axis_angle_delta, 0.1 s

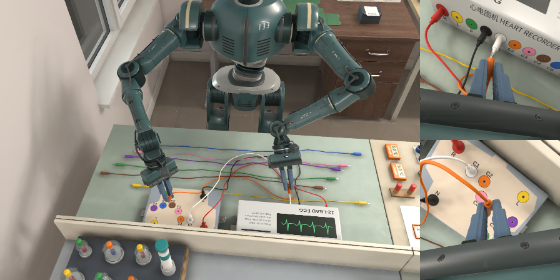R 649 -219 123, 33 25 -91, 75 -65 10, 10. L 529 186 65, 74 22 -63, 27 -96 -1, 10. Base. Camera 1301 48 1145, -66 -12 -74, -13 99 -4

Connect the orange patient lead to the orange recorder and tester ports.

right position: 1.8 2.5 -1.6; rotation: 0.83 -0.40 -0.39 12.3; gripper: 0.0
left position: 1.5 -1.7 -1.1; rotation: 0.00 0.07 -1.00 10.5; gripper: 0.0
base: 0.0 0.0 0.0
